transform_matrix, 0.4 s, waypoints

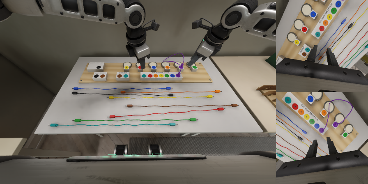R 499 -277 179, 28 7 -96, 79 -58 19, 32. L 478 -22 181, 19 -15 -97, -92 -38 -12, 32. Base. Head -1 55. Camera 112 -1 466, 57 -1 -82, -1 -100 0
right matrix: 0.540 0.794 0.277 0.499 0.814 -0.577 0.069 -0.277 0.215 0.188 -0.958 0.179; gripper: 0.032
left matrix: 0.351 -0.917 0.191 0.478 -0.911 -0.381 -0.154 -0.022 0.214 -0.120 -0.969 0.181; gripper: 0.032
base: 0.000 0.000 0.000
head: -0.014 0.960

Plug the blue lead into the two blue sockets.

right matrix: 0.383 0.918 0.105 0.469 0.904 -0.350 -0.245 -0.246 -0.188 0.189 -0.964 0.179
left matrix: 0.239 -0.968 0.071 0.470 -0.952 -0.220 0.210 0.098 -0.188 -0.118 -0.975 0.171
